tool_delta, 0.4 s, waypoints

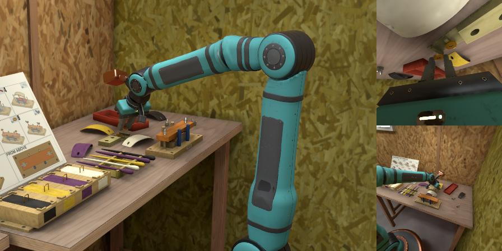R -206 553 1940, -34 81 47, -81 0 -59, 22. Camera 590, 1 27 96, 100 -3 0

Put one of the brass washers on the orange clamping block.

R477474424502501503495
